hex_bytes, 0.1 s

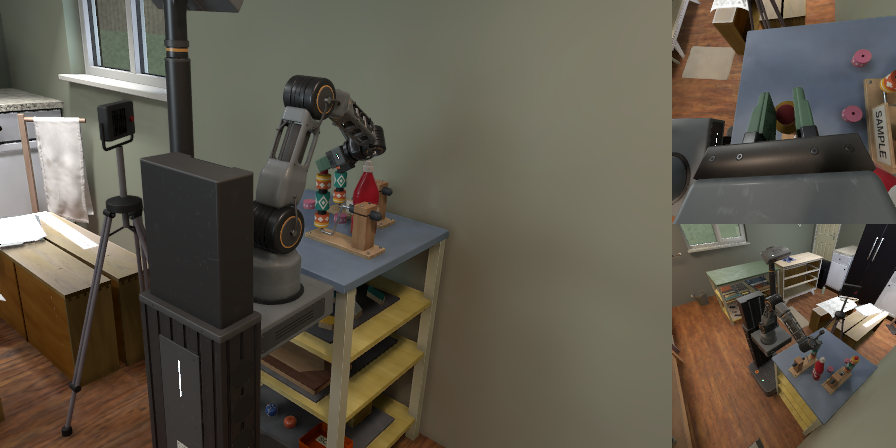R -16 380 1565, -75 51 42, 50 1 87, 24. Base. Camera 1527, 2 35 94, 100 -6 0

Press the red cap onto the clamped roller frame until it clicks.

7E8800816800800800EFB800800800
